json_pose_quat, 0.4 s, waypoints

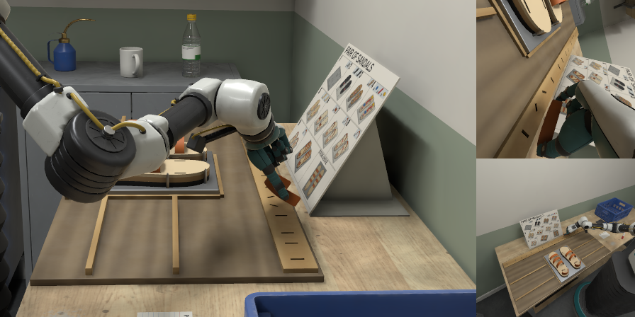R 486 -445 72, 36 -33 -87, 72 70 3, 54, tips 15 0 125, 15 93 126, 7 45 62, -10 42 56, -22 42 51. Base. Camera -662 -1187 525, 78 56 -29, 59 -80 3
{"arm": {"position": [0.486, -0.445, 0.072], "rotation": [0.240, 0.380, 0.890, -0.083], "gripper": 0.054, "thumb": [0.015, 0.000, 0.125], "index": [0.015, 0.093, 0.126], "middle": [0.007, 0.045, 0.062], "ring": [-0.010, 0.042, 0.056], "little": [-0.022, 0.042, 0.051]}, "base": [0.000, 0.000, 0.000]}

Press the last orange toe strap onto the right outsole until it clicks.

{"arm": {"position": [0.491, -0.324, 0.099], "rotation": [0.002, 0.408, 0.913, 0.013], "gripper": 0.039, "thumb": [0.016, 0.018, 0.126], "index": [0.016, 0.076, 0.127], "ring": [-0.010, 0.042, 0.057], "little": [-0.021, 0.041, 0.051]}}
